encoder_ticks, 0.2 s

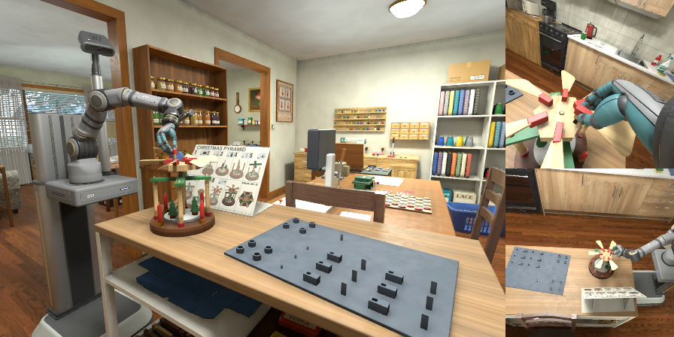R joints -3 32 23 73 -59 79 135, 601 37 1110, 45 -4 -89, -1 -100 4, 8, tips 13 28 105, 20 49 105, 5 48 105. Torso joints 578. Base. Camera 1328 -606 1190, -51 85 -16, 86 52 0
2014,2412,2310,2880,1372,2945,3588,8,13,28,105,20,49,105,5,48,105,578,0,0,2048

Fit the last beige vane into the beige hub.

2014,2411,2309,2889,1371,2939,3594,0,12,36,102,20,47,105,5,43,104,578,0,0,2048
